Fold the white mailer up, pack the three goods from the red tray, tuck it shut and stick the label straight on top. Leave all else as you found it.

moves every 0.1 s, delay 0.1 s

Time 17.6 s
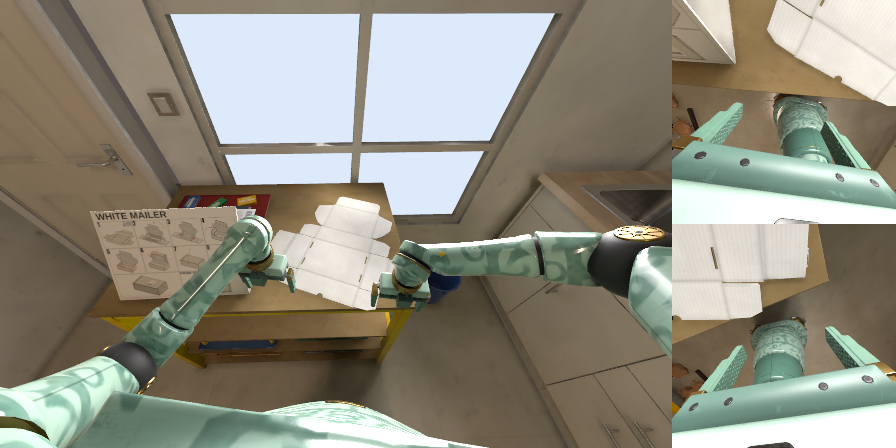C546 R540654320500600501599501489110e596561292 L455645329500600500599500489110e415607271

hold
B502498501
B506492505
B511485510
L502500501 B516478514
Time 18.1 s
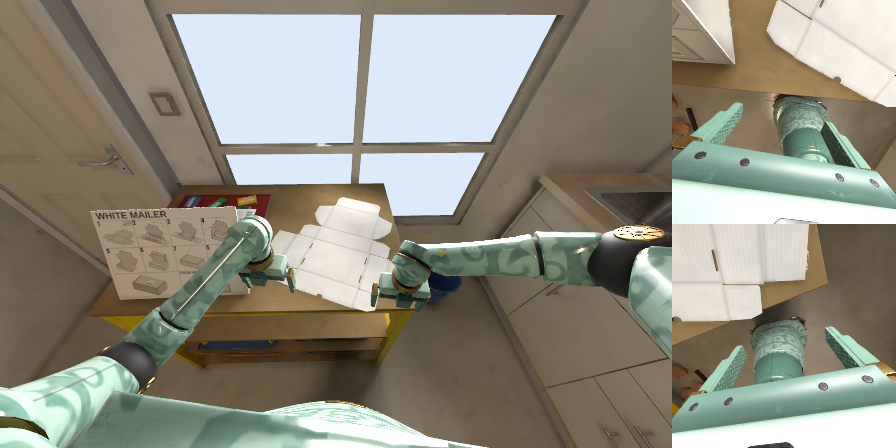C546 R541653320500600501599500489110e596561292 L456645329500600501599500489110e415607271

B521472517
R501500500 B525468520
B527466522
B527465522
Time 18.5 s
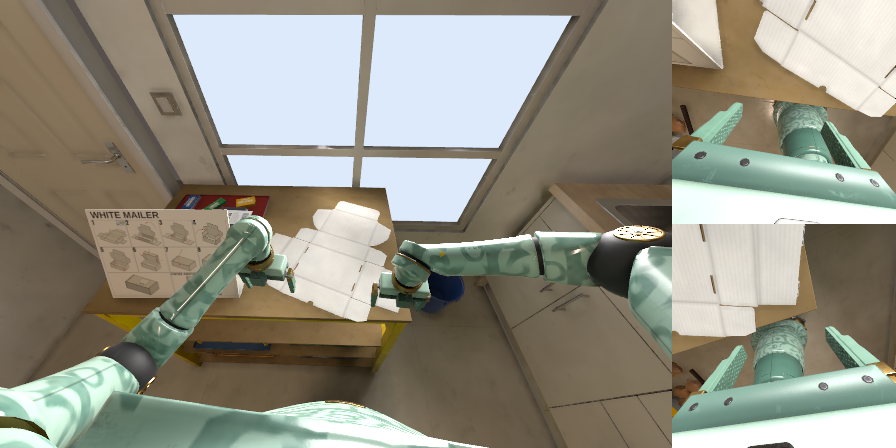C546 R540654320500600501599501489110e595561290 L455645329500600500599500489110e413607270

B526466521
L500499499 B524469519
B520474516
B515480513
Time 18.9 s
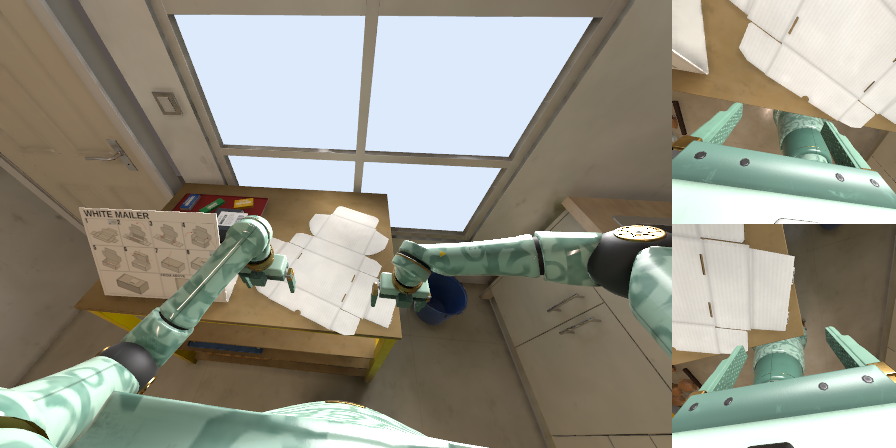C546 R540654320499600500599501489110e595561291 L455645329500600500599500489110e413607270

B510487508
hold
hold
hold
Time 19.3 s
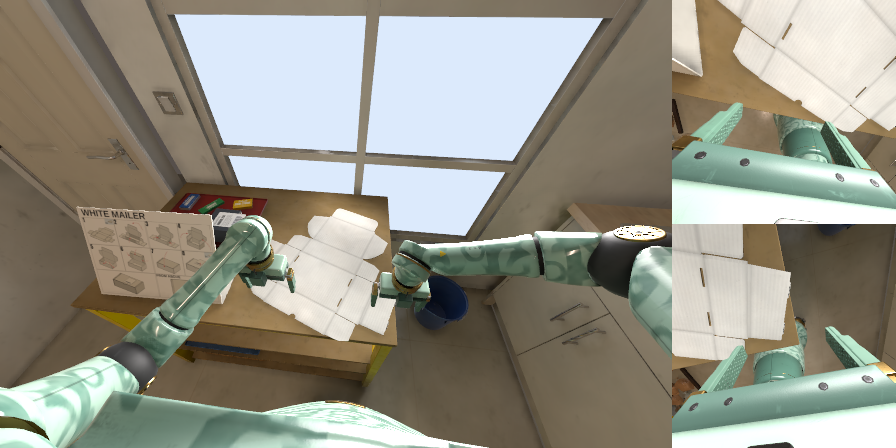C546 R540654320499600500599501489110e596561292 L455645329500600500599500489110e414607270

hold
hold
hold
R497498500500500501500
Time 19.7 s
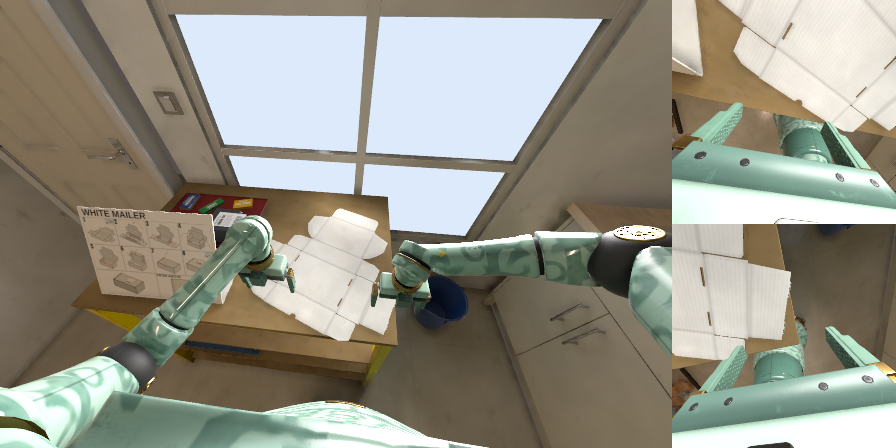C546 R540654320499600500599501489110e596561292 L455645329500600500599500489110e414607271

R492496502500501502500
R486494505500502505500
R479490508500503508500e495496504
R471485510500504510500e492493506
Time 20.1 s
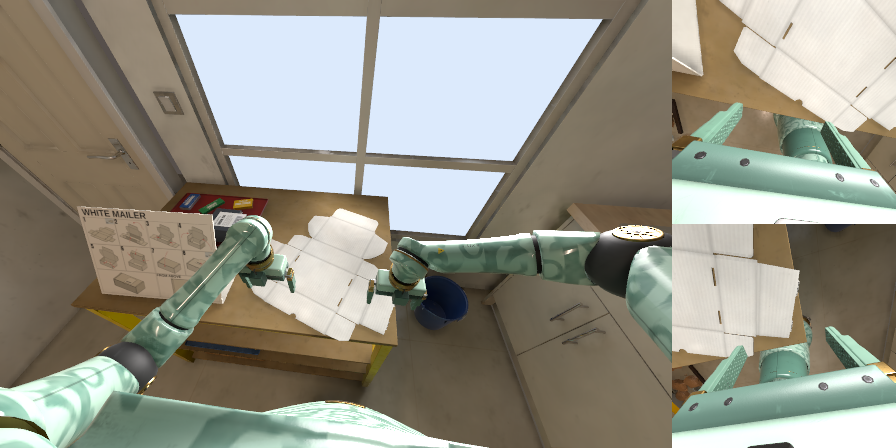C546 R536652321494600500599506487110e596561292 L455645329500600500599500489110e415607271

R463480513500505512500e490493507
R456475515500506515500e489493507
R449469518500507518500e488492508
R443461519500508521500e487490508
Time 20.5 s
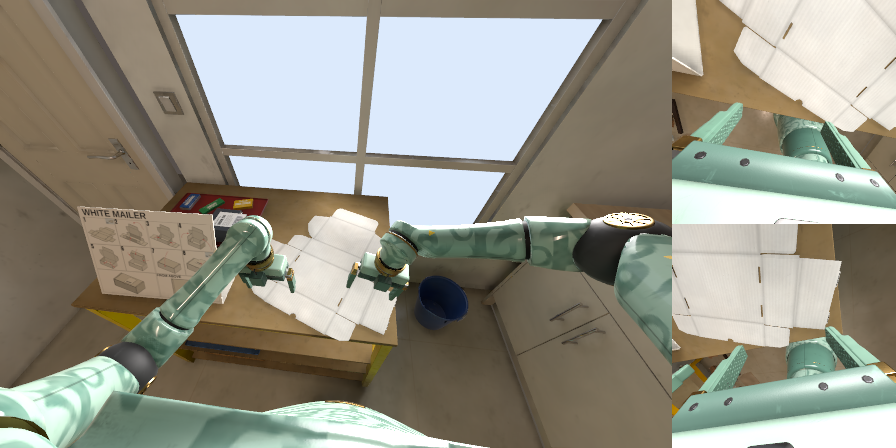C546 R520643327476597501595524479110e592559295 L455645329500600500599500489110e415607271

R437453521499509524500e486489508
R433443523499510527500e484488508
R430433523498512529500e483487508
R429422524497513531500e481486508
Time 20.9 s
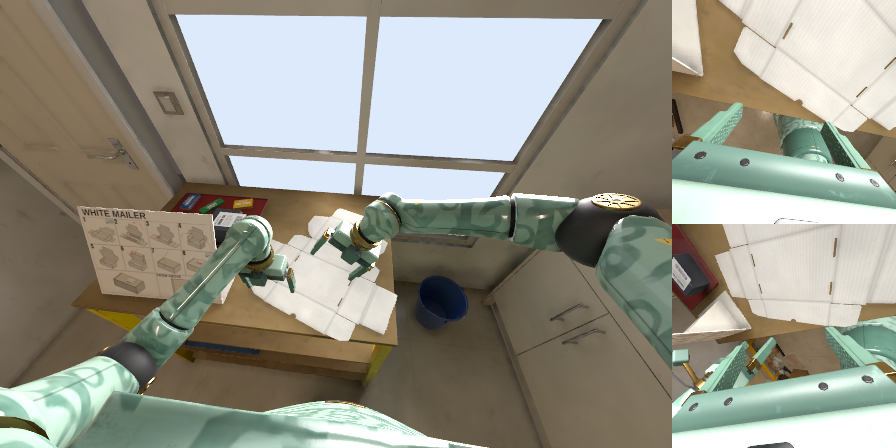C546 R493622336444583505577554466110e585554299 L455645329500600500599500489110e415607271

R430412525496513533500e479485508
R433402525495514535500e478484507
R500500500500500500500e500500500
hold
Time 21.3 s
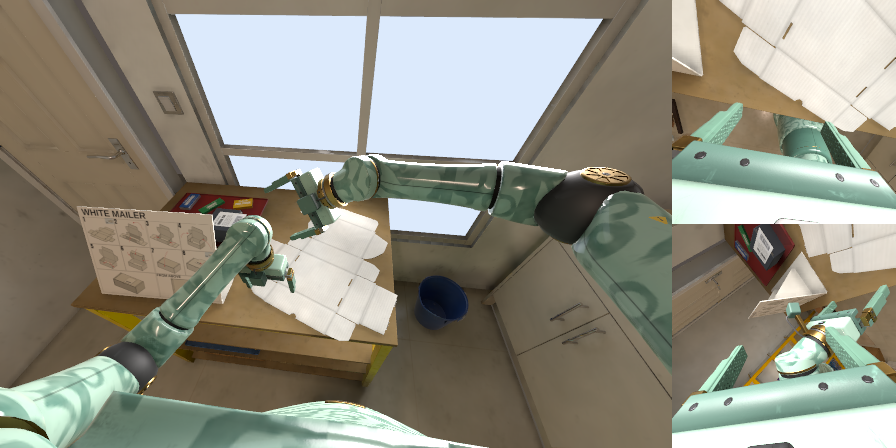C546 R466587345416553514541577452110e576547303 L456645329500600500599500489110e415607271

R520526493
hold
hold
hold
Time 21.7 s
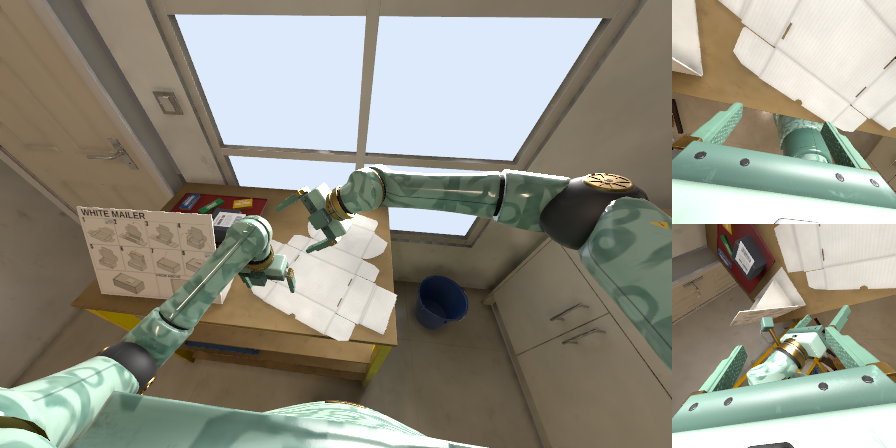C546 R474600342424564510554572456110e578548302 L455645329500600500599500489110e414607271

L501499500500501500500
L502495503500506499500
L503489507501513499500e495493510
L503482511501522498500e491487517
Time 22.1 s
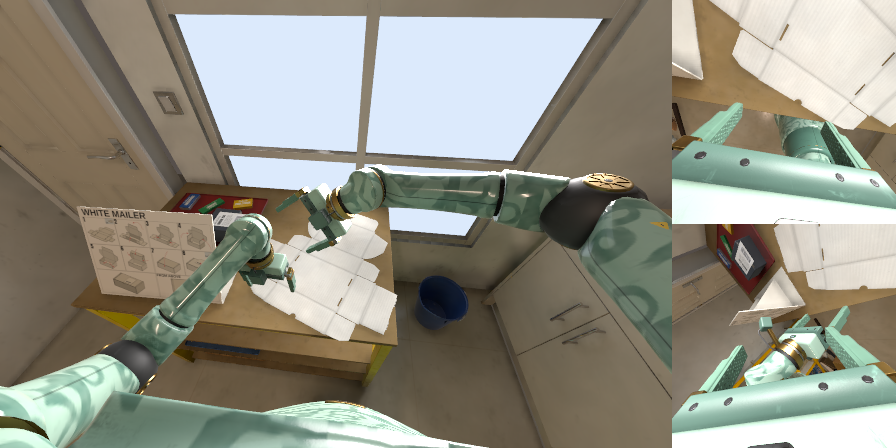C546 R474600342424564510554572456110e578548302 L456643330501600501599499483110e414606271

L503475514502530497500e488482522
L503468516502537497500e486477526
L502463515502542497500e484472529
L500459514502546497500e482467529
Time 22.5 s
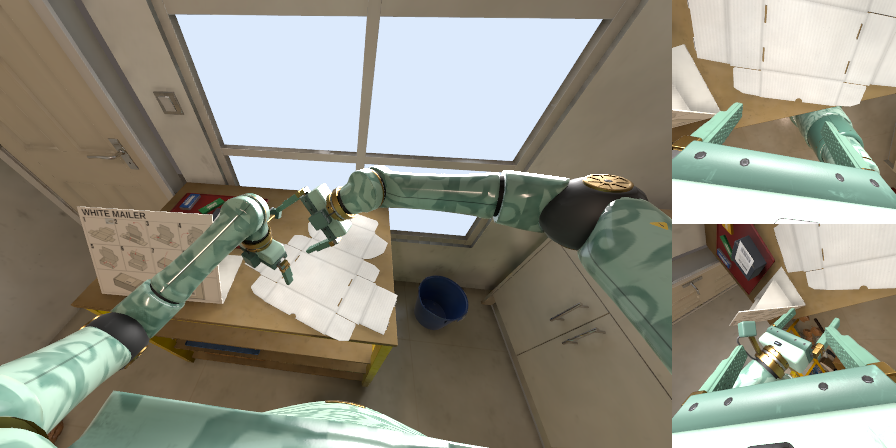C546 R474600342424564510554572456110e578549302 L457632336505600502580498440110e410599280

L497457512502548497500e481463527
L494456509501548498500e481461524
L492456505501546498500e481461520
L491458502501543497500e482462515
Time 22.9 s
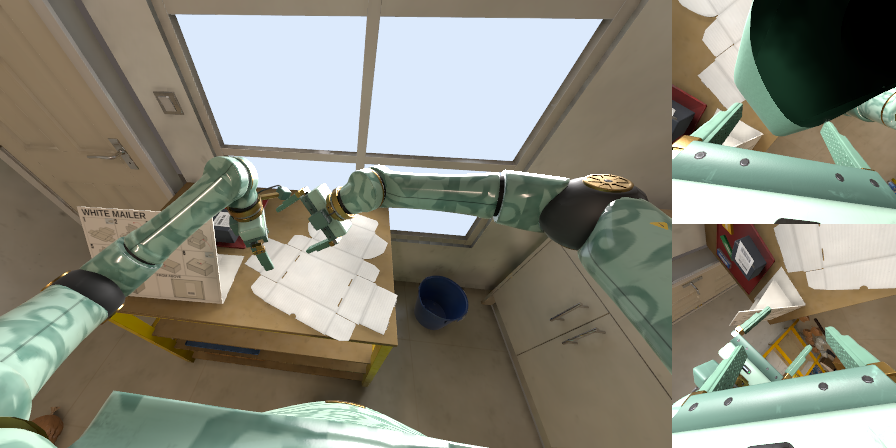C546 R474600342424564510554572456110e578548302 L456614340508600500523498403110e402584291

L490461499500539497500e483464511
L490466498500533497500e485468507
L492472497500527497500e488474504
L494479497500520498500e491480502
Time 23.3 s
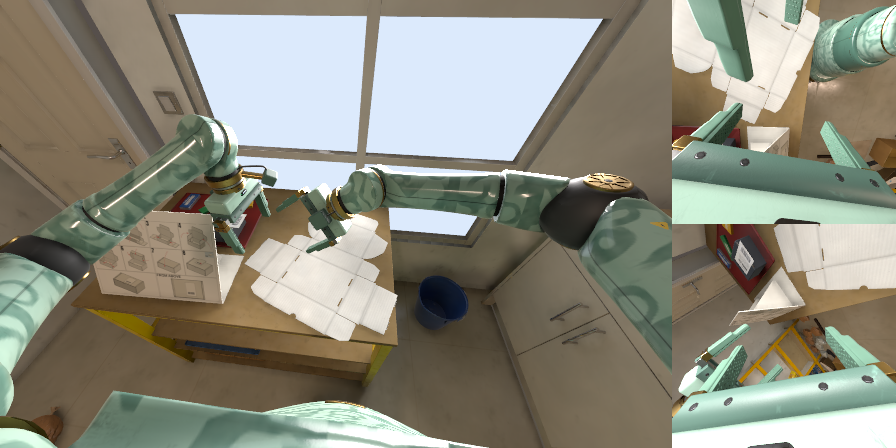C546 R474600342424564510554572456110e578549302 L451598340511599496470499405110e395569297

L496487497500513498500e494488501
L498494498500506499500
hold
hold
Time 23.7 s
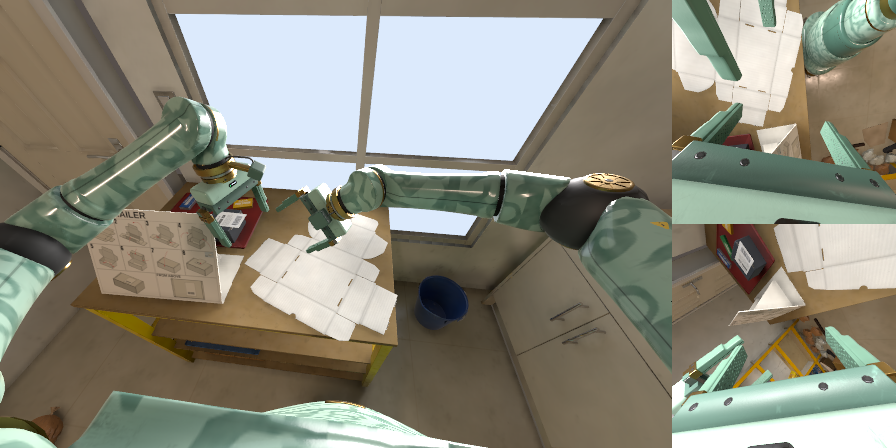C546 R474600342424564510554572456110e578548302 L450594339512599494454500411110e392563297

hold
R500501499 L500501500
R500505500e501507500 L500504500e497498500
R500509500e501514500 L500509500e495499501
R501514500e502518501 L500514499e495504501
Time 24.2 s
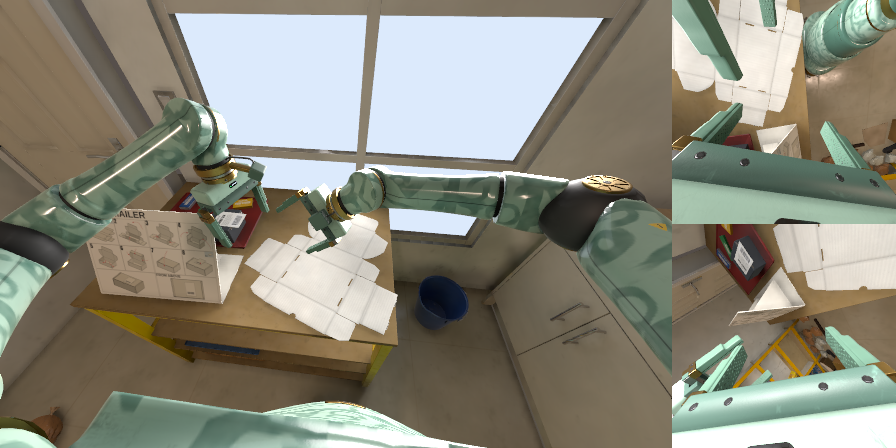C546 R474600342424564510554571456110e578548302 L450594339512599494454500411110e392562297

R500517500e502521502 L501518500e495509502
R500522500e502525503 L500522500e496513502
R500526499e502528503 L500525500e496517502
R500528499e501529503 L500527499e496519501
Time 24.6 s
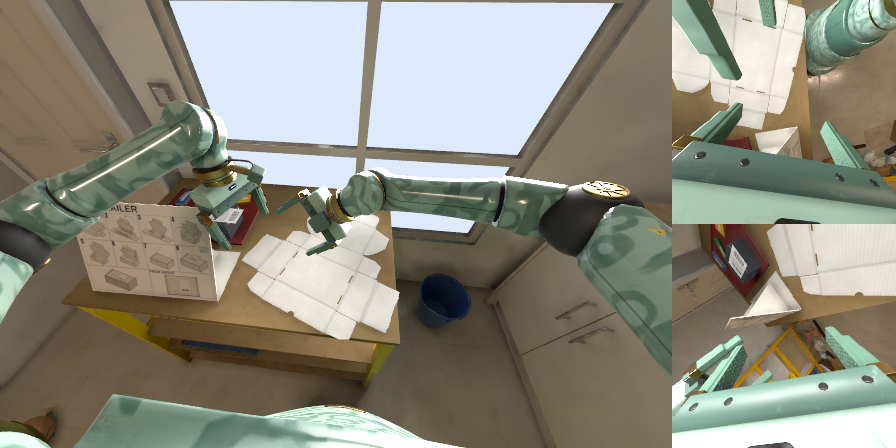C546 R474601341424564510554571456110e578550301 L450595338512599494454500411110e389557296

R500524499e501526503 L500524499e497519502
R500521500e502523503 L500521499499500500500e498518502
R500518500e502520504 L500519500e498516503
R500520500e502521504 L500520500e497517503
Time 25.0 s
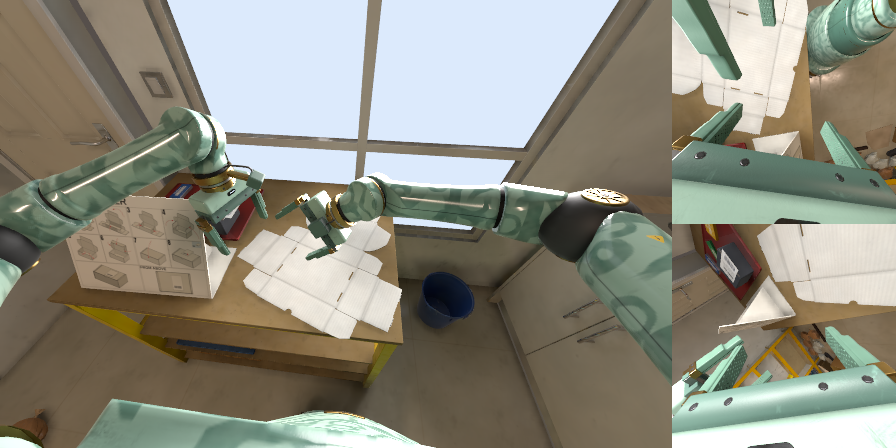C546 R474602339424564510554571456110e579552300 L450596335512599493454499411110e388556294

R500521500e502523504 L500521500e497519502
R500521499e502522504 L500520500e497519502
R500519499e502521504 L500519499e497518503
R500520500499500500500e502522505 L500521499e497518503
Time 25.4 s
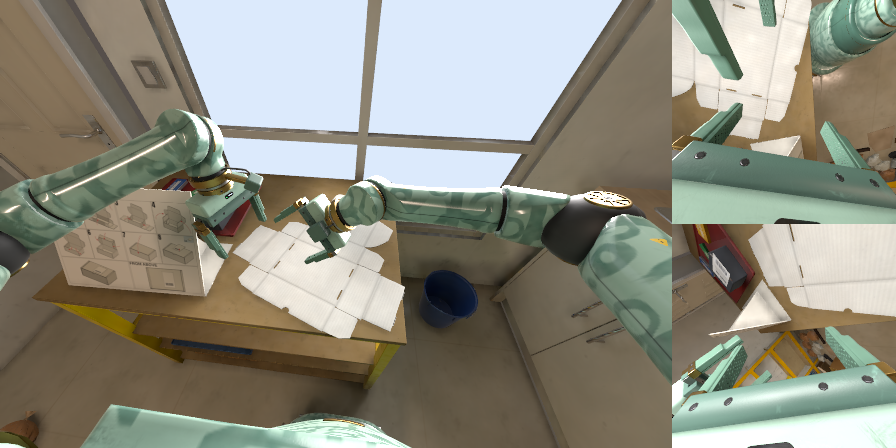C546 R474602336424564510554571456110e580552299 L449596333512599493454499411110e387555293

R500522500e502523505 L501523499e497520503
R500522500e503523505 L500522500e497520503
R500521500e503523505 L500521500e497520503
R500520499e503522506 L500520499e497519503
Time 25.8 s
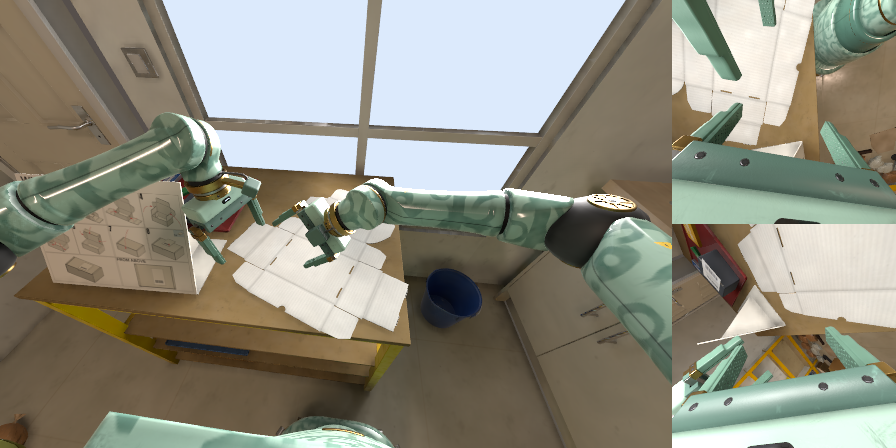C546 R473602333424564510554571455110e580552298 L449596330512599493454499411110e385554291

R500521499e503522506 L500520499e497520504
R500521500e503523506 L500521500e497520504
R500522499e503524506 L500523500e497521504
R500522499e503524506 L500521500e497520504
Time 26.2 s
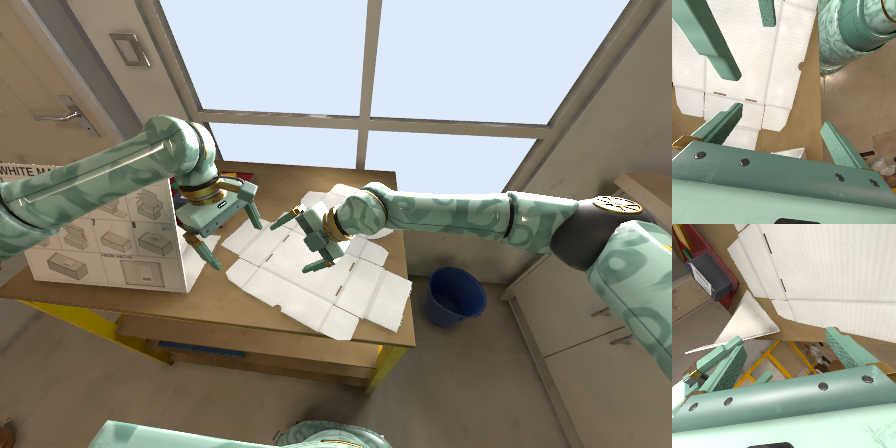C546 R473602329424564510554571455110e581552297 L449596326512599493454499411110e383553289

R500521499e503523506 L500521499e497520504
R500520500e503523506 L500520499e497519504
R500521500e503523507 L500521499e497519504
R500521499e503524507 L500520499e497520504
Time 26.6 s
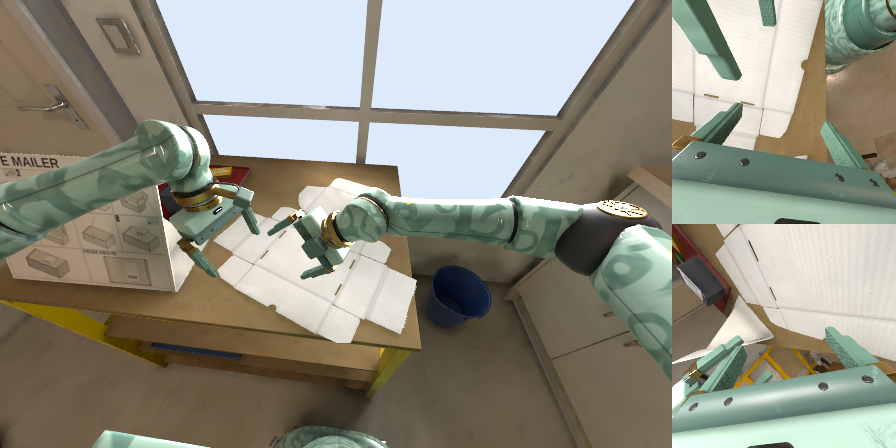C546 R472601325424564510554571455110e582553296 L448595322512599493454499411110e382552286

R500520499e503524507 L500520500e497520504
R500517499501500500500e503523507 L500517500e497518504
R500513499e504521507 L500514499e497515505
R500508499e503516505 L500509499e497510503
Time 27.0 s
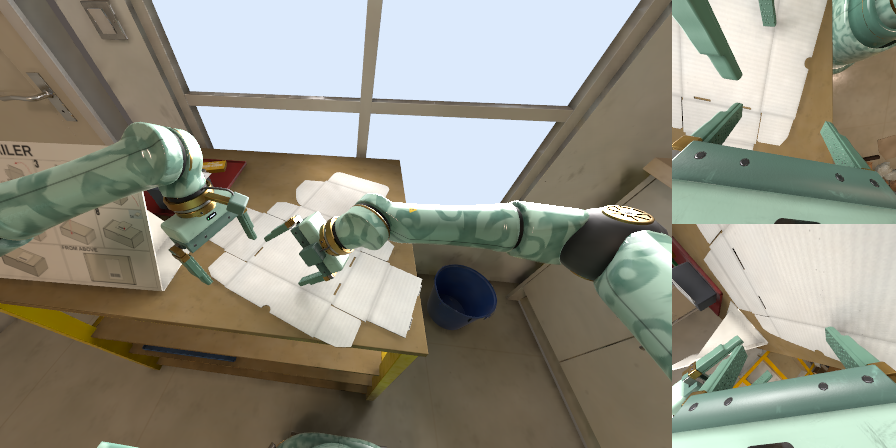C546 R472600321424564510554571456110e582553294 L447594318512599493454499411110e380551284

Re501508503 L500504499501500500500
hold
L501500498
hold
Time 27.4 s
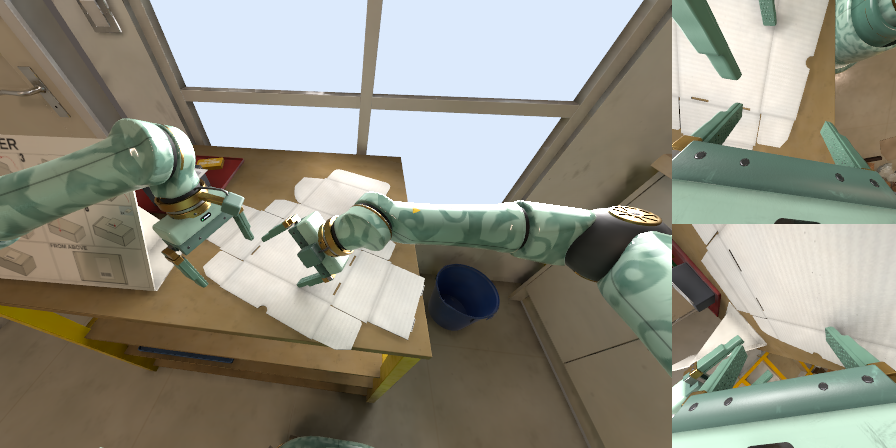C546 R472598319424564510554571456110e583554294 L447592316512599494454500411110e379550283

hold
R502500499500500500494
R514494497
R530487496500500500491
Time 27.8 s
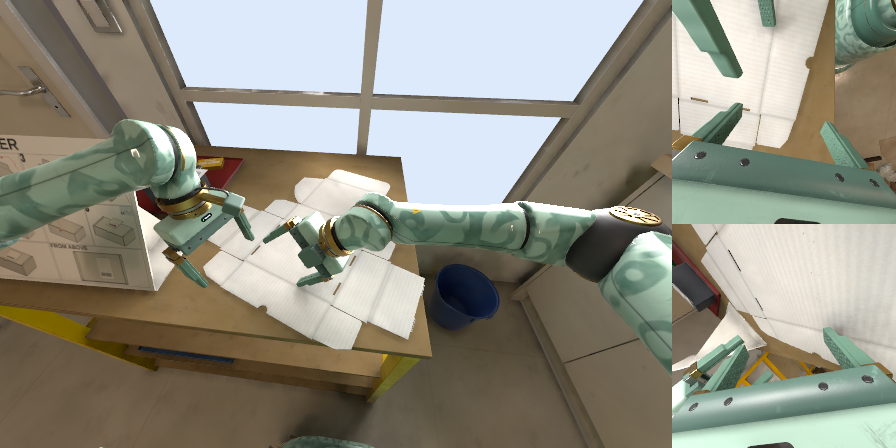C546 R473598319424564510554571456104e583554294 L448592316512599494454500411110e379550283

R544481495
R551478493500500500491
R554476492
R554476492500499500494
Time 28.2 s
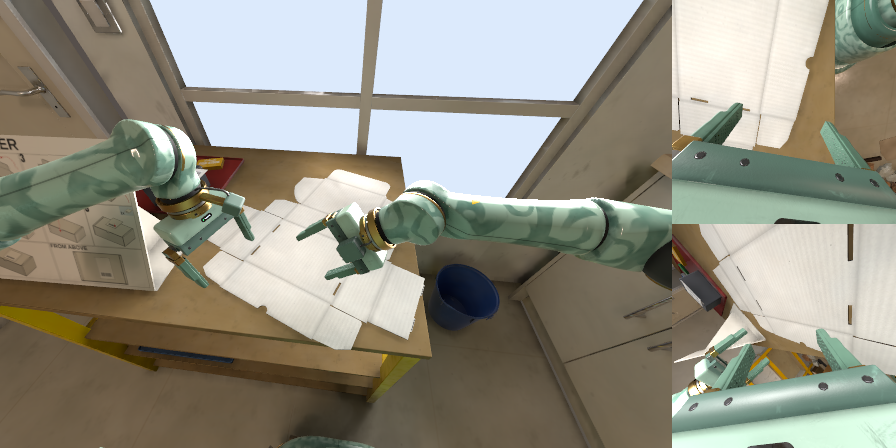C546 R491590317424564511554572456086e599550288 L448593316512599494454500411110e379550283

R547479494
R537483495
R521490497499500500500
hold
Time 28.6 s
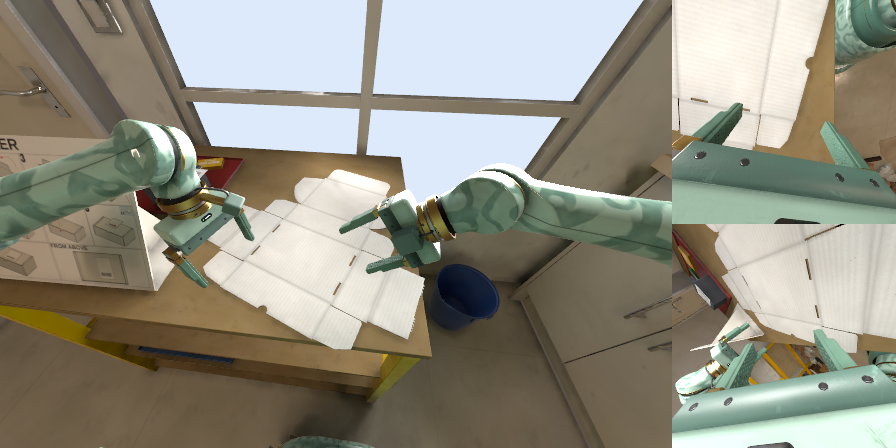C546 R510582314424564511554572457080e615545276 L448593316512599494454500411110e379550283

hold
hold
hold
R499499499499500501500
R497497499498501502500
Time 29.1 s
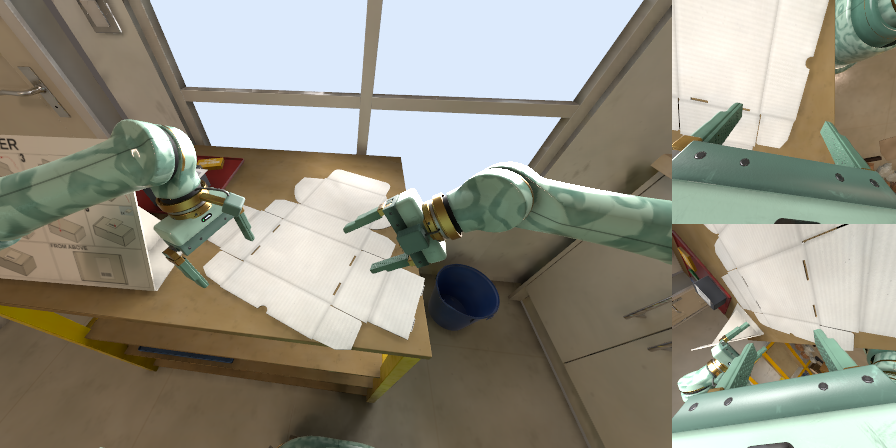C546 R510582314424564511554572456080e616545275 L448593316512599494454500411110e379550283

R494494498496502504500e499498501
R490490498494503507500e498497502
R487487498491505510500e498498502
R485484499489507512500e497500503
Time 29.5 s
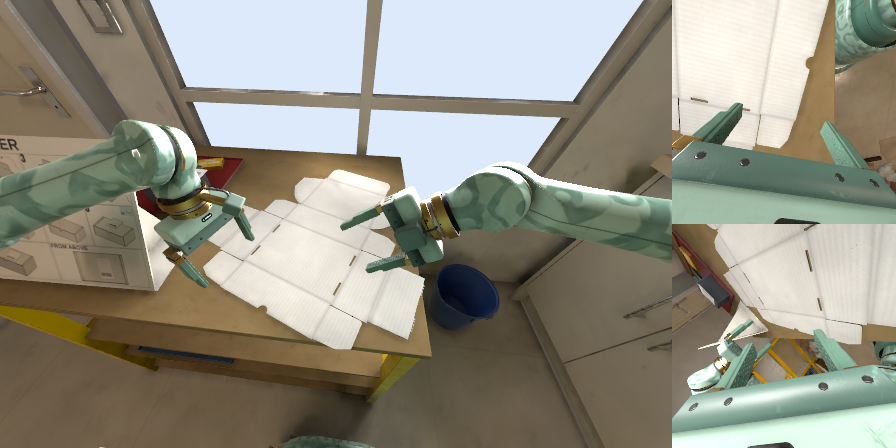C546 R508580314420560509549572451080e616545275 L448593316512599494454500411110e379550283

R483480501486508514500e497500503
R481476503484509516500e496500504
R481474505481511518500e495500505
R482472509479513520500e495501505
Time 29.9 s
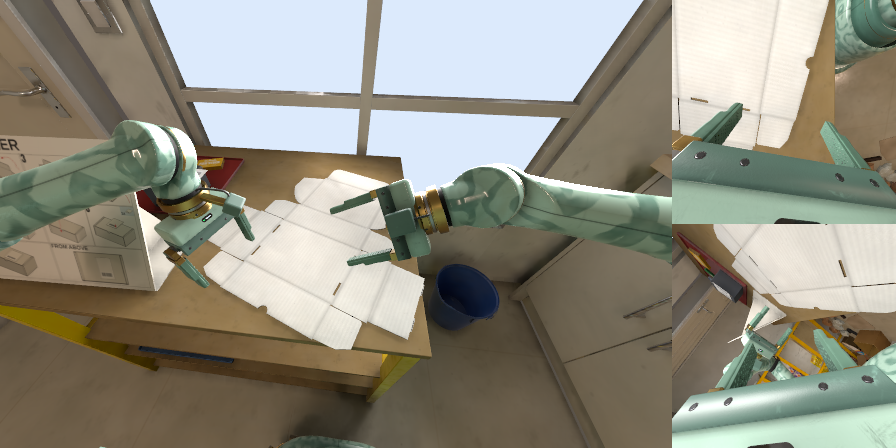C546 R501572315411545508528568432080e614544277 L448593316512599494454500411110e379550283

R484470514476515521500e495501505
R486469519474516522500e493501506
R489470525471518522500e493501506
R493473531469520522500e492501506
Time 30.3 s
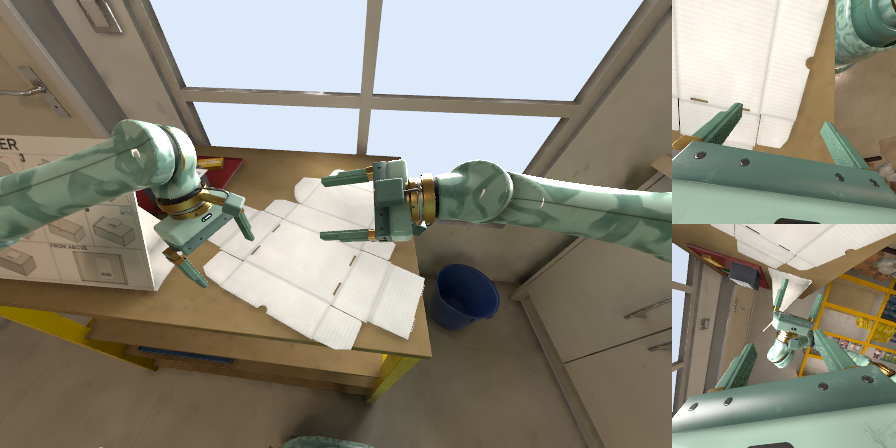C546 R493559320404521516495543410080e611543279 L448593316512599494454500411110e379550283

R498478535467522523500e492500506
R503486540465524523500e492500507
R508495543463525521500e491500507
R512504544462526520500e491500507
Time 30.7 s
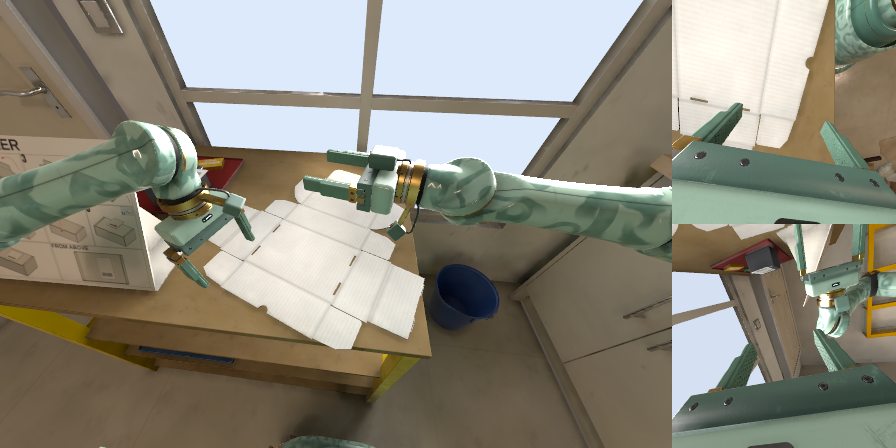C546 R492550335408503540460490409080e608543282 L448593316512599494454500411110e379550283

R517514542462528519500
R521525538462529517500
R524533531462530514500
R526540523462530512500
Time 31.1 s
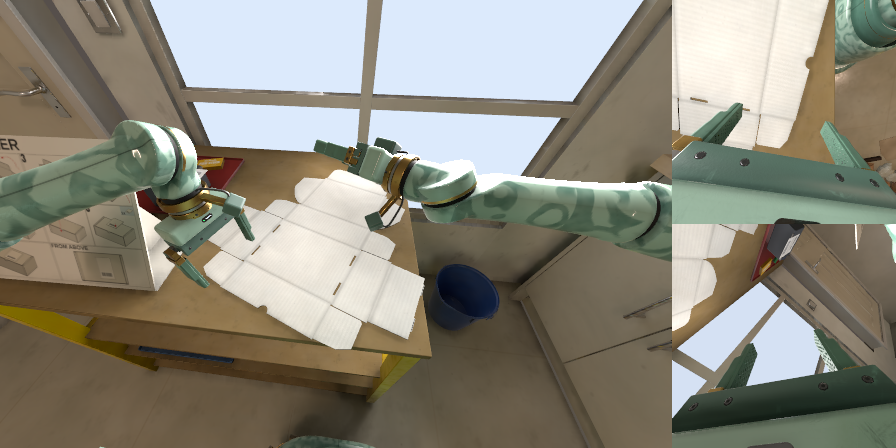C546 R499556353428511569443434451080e604543285 L448593316512599494454500411110e379550283

R527546514462530510500
R527549504463530507500
R527547496465530505500
R525542488467529504500
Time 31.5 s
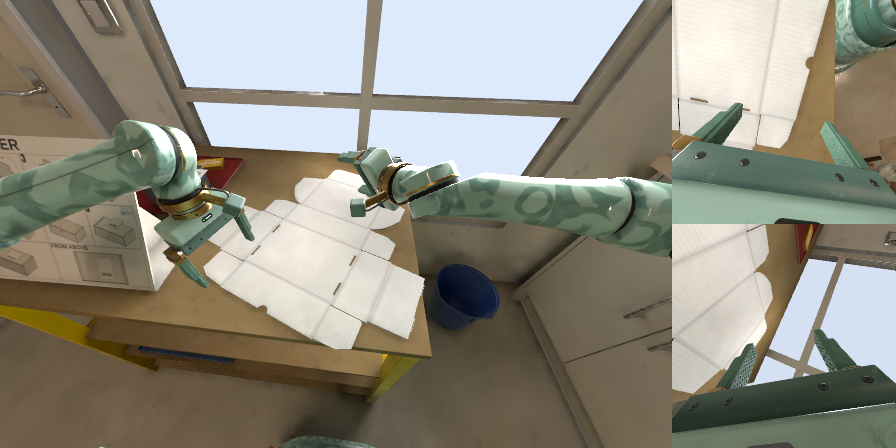C546 R510574360457544579448416518080e600543288 L448593316512599494454500411110e379550283

R523538482468528503500
R520533476470527501500
R516527473472525500500
R511518473474525502500e487496507
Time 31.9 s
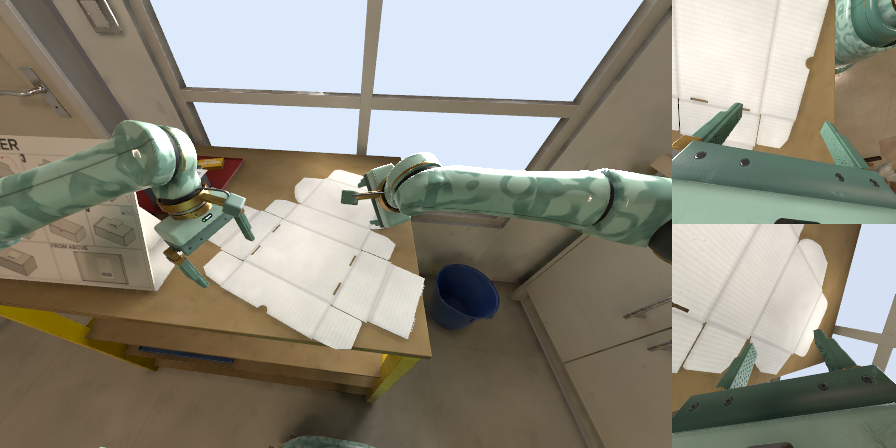C546 R519591353483576563471435570080e595542290 L448593316512599494454500411110e379550283

R503507476476526505500e485499507
R497499479478526507500e486499506
R492494481481524507500e486497506
R490493482483522507500e487497505
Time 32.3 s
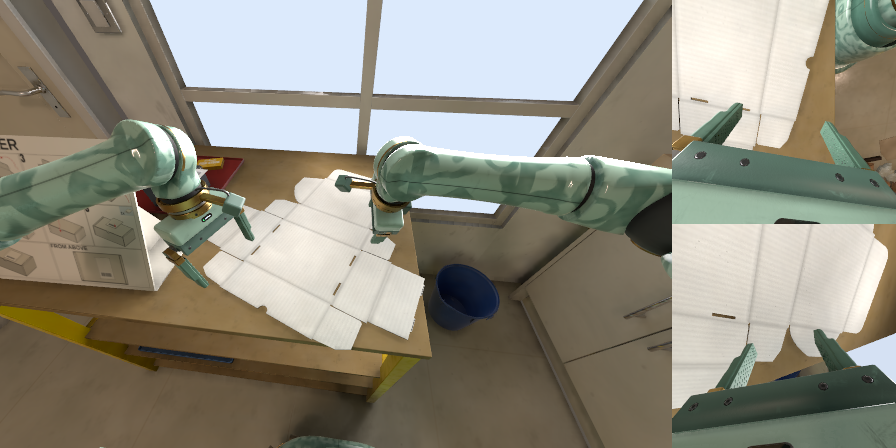C546 R522595343495593537505464593080e590540293 L448593316512599494454500411110e379550283

R490492483484519506500e489497504
R491491484486516505500e491498503
R492492486488512503500e492499503
R493492489490510503500e493499503
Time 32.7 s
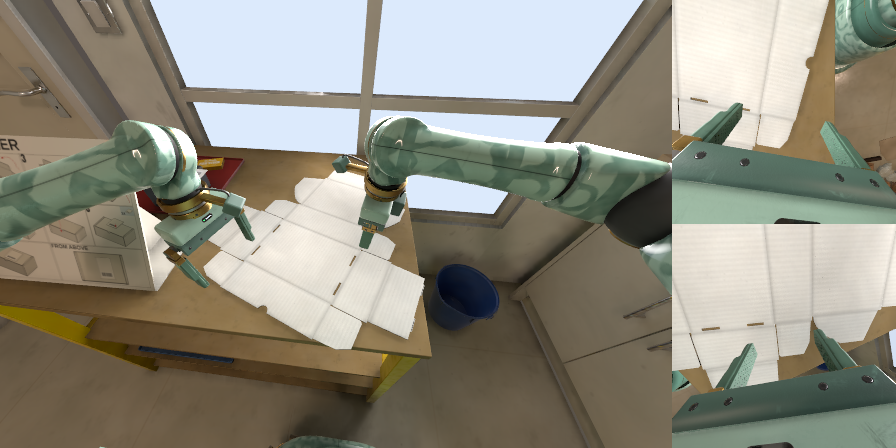C546 R518592336494599516534487593080e586539295 L448593316512599494454500411110e379550283

R494494491492508502500e495499502
R496495494495505501500e496499501
R498497497
R499499498499501500500
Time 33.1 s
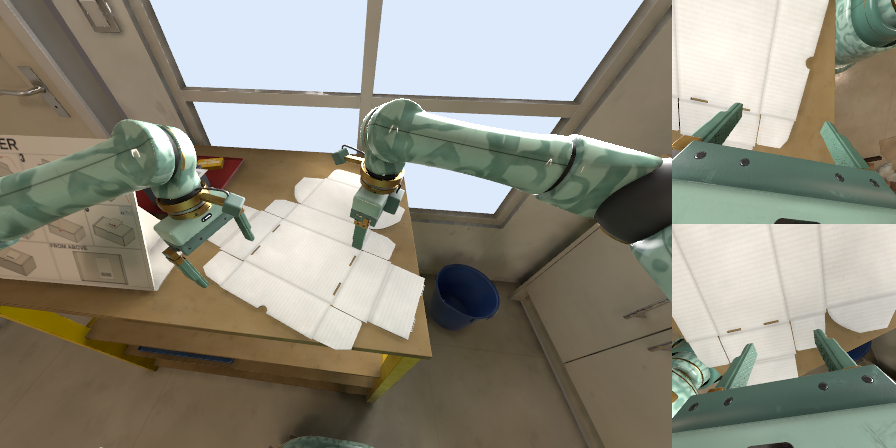C546 R515590332493600505545499589080e583539295 L448593316512599494454500411110e379550283

hold
hold
hold
hold
R500499499
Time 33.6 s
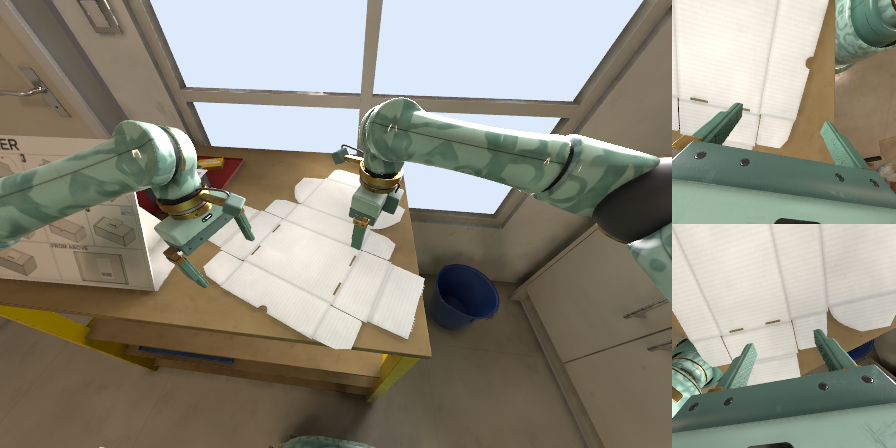C546 R515590332493600504546500589080e583539296 L448593316512599494454500411110e379550283

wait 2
R499500500 L500500500500500500479
R492506502 L500505500
R483514504 L500511500500500500465
R475521506 L500517500
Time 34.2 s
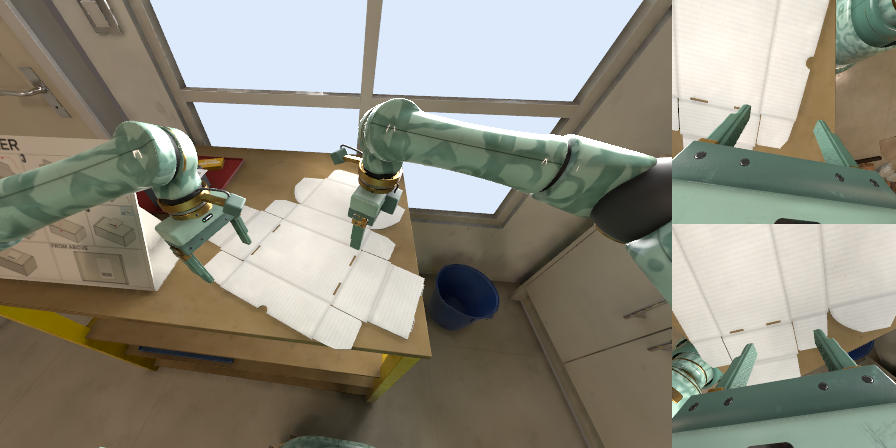C546 R514590332493600504546500589080e582539296 L448594316512599494454500411089e379551283

R470524507501500501500 L500520500500500500467
R468525507 L501521501
R469525507 L501521501500500500472
R475522506 L501520500
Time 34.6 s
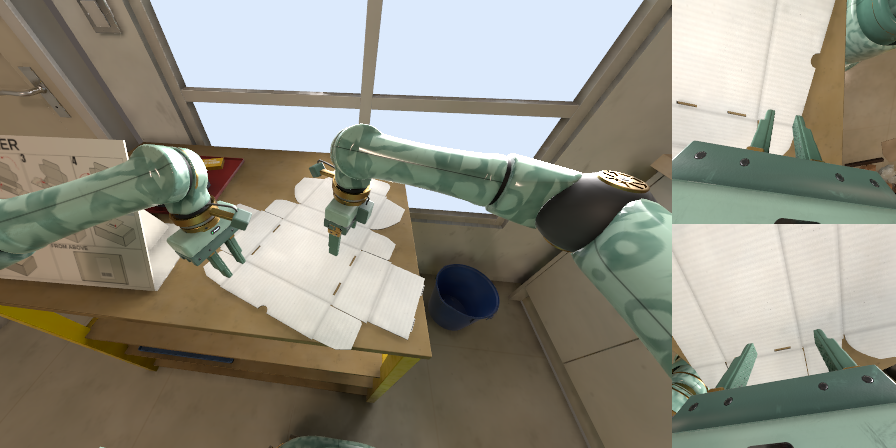C546 R502600335492600504546500589080e570546298 L448602316512599494454500411027e379555282

R482518504 L500519500
R491513502 L500515500
R497510500 L501511500
R500507500 L500508499
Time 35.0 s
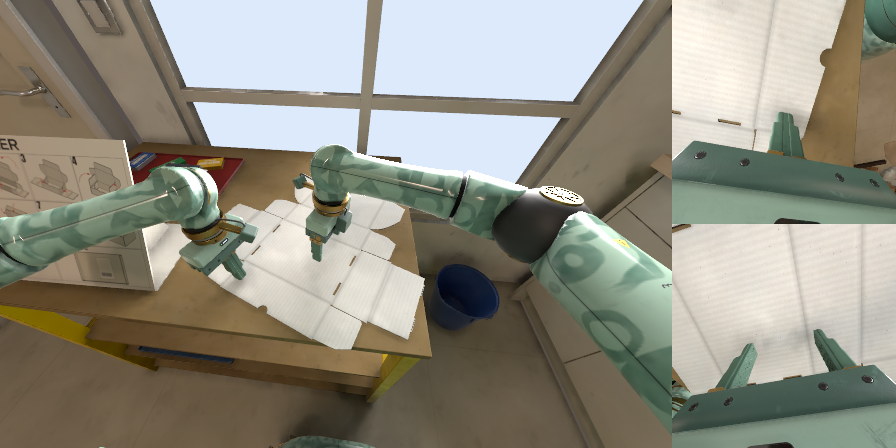C546 R494608337492600504546500589080e561551298 L448610317512599493454500411000e380559282

R500505500 L500506499
R500503500
hold
hold
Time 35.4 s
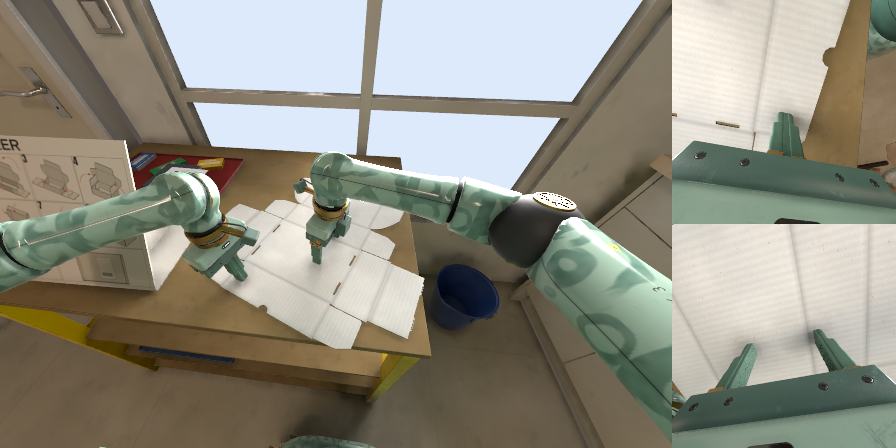C546 R494611337492600504546500589080e561552298 L448611317512599494454500411000e380560282

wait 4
R500500501
hold
hold
hold
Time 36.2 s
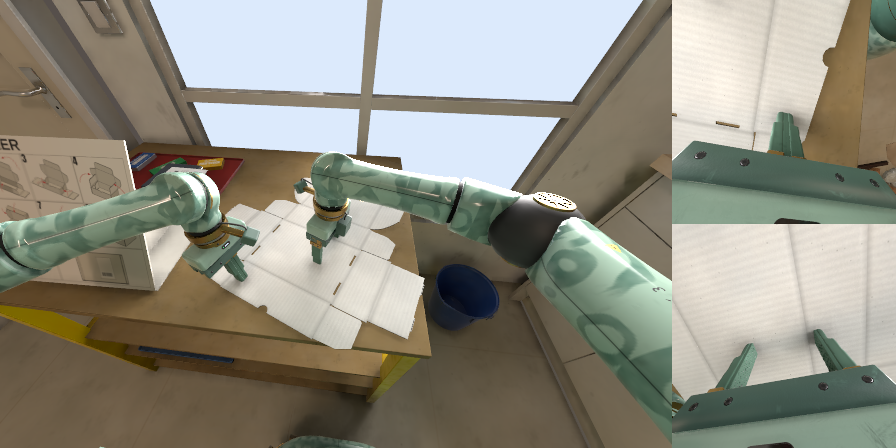C546 R494611338492600504546500589080e561552298 L448611317512599494454500411000e380560282

R499501500
R499502500
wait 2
R503502501500498500500 L502504499
R507502501500497500500 L504503498499499499500
R513502501500496500500 L512502495499497499500
R517502501500495500500 L520502492499495500500
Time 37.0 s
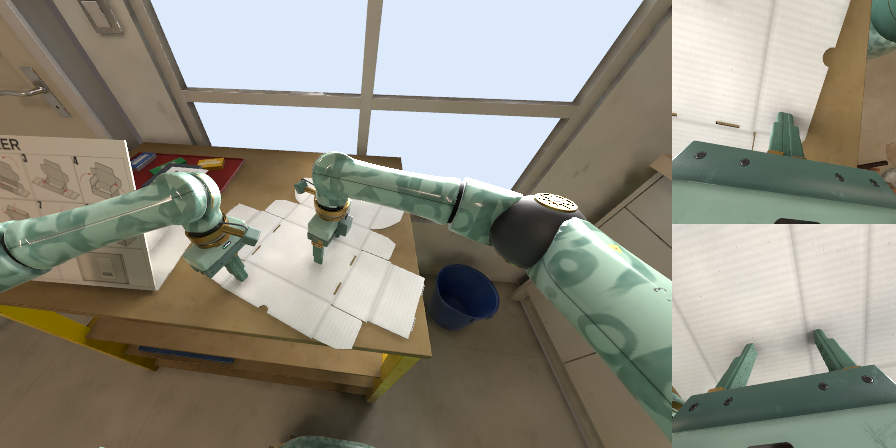C546 R495611338492600504544500590080e562553298 L449611317512599494455500411000e381560282

R519502502500495500500 L525503491499495500500
R518502502500495500500 L525503491499495499500
R517502501499495499500 L524503492500494499500
R517502501500495499500 L524503491500494499500
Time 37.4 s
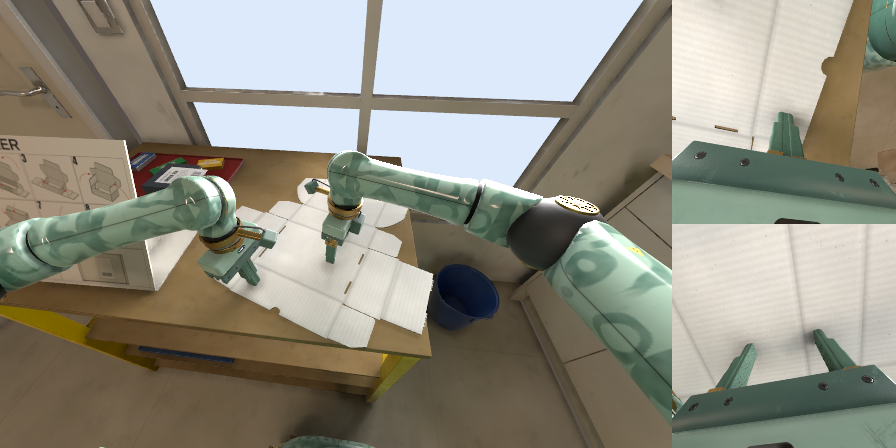C546 R501611338491599504537500593080e568553298 L457611314512599495461500408000e385561286

R517502501500495500500 L525503491499495500500
R518502501500494500500 L525503492499495500500
R518502501500494500500 L525503492499494499500
R518502501500495499500 L525503492500494499500
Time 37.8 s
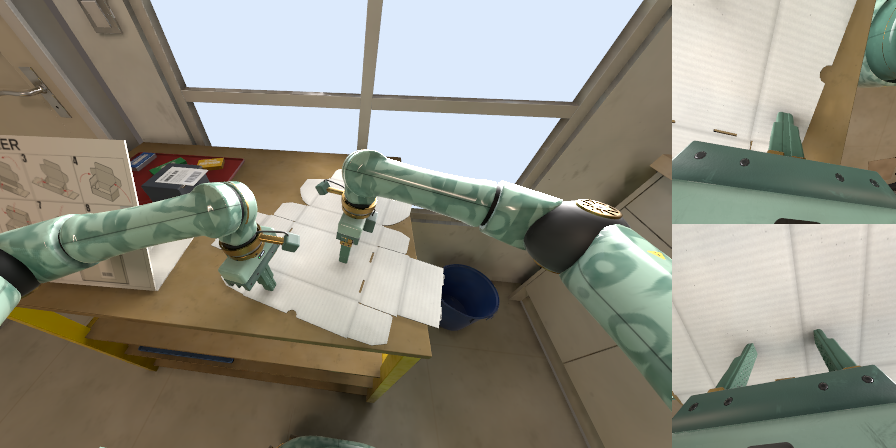C546 R508611339491600503530500595080e574554297 L466611311512599496469500405000e391562292

R518502502500495499500 L525503493500495499500
R517503501500494500500 L525503492499495499500
R517502501500494500500 L524503492499495499500
R518502501500495500500 L525503493500495499500
